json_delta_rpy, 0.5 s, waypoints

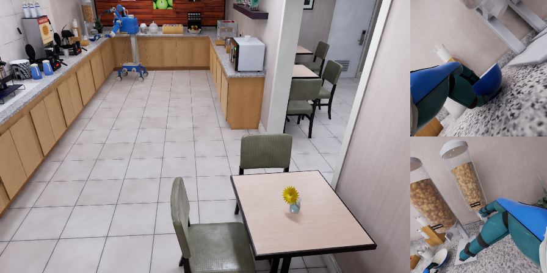R 525 -260 1342, 22 86 -47, 97 -25 1, 96, tips 15 -12 123, 21 106 124, 4 106 125. L 593 273 906, 69 6 -72, -72 -6 -70, 23, tips 15 -27 124, 21 -66 125, 4 -66 125. Base. Camera -2046 6166 2000, 5 -87 -49, -100 -7 1

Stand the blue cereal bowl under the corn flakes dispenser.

{"right": {"position": {"x": 0.1, "y": 0.6, "z": 0.1}, "rotation": {"roll": -0.1, "pitch": 0.3, "yaw": 0.0}}, "left": {"position": {"x": 0.0, "y": -0.4, "z": 0.4}, "grip": 0.08, "thumb": {"thumb_x": 0.1, "thumb_y": -7.2, "thumb_z": 0.0}, "index": {"index_x": 0.0, "index_y": 10.2, "index_z": 0.1}, "middle": {"middle_x": 0.0, "middle_y": 9.3, "middle_z": 0.1}}, "base": {"forward": 0.0, "left": 0.1, "turn_left": 0.0}}
